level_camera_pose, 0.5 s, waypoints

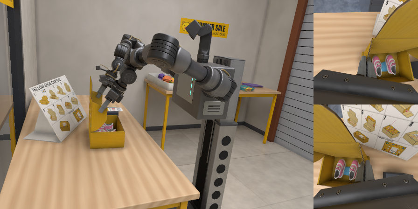R -302 347 1328, -45 84 -29, -54 0 84, 2. L -226 349 1080, -54 84 -2, -3 0 100, 2. Base. Camera 550, 3 27 96, 100 -9 0
R425587582455584471446500584002 L443587520446584498497500600002 B500500500

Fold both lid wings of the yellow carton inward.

R426587579448584486474500596000 L443587524449584483468500595000
